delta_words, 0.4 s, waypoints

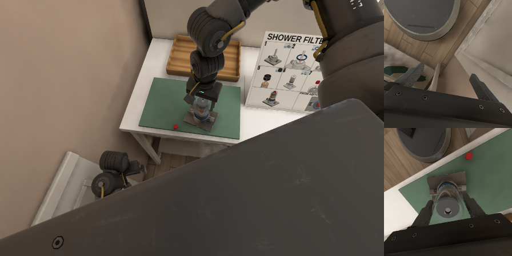R 40 523 353, 0 100 0, -93 0 37, 69. L -279 774 132, -3 100 -5, -97 -4 -22, 110. Camera 1439, 0 90 44, 100 0 0

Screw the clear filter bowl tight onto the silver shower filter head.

R right 0 cw 4 close 15 L right 0 tipaway 0
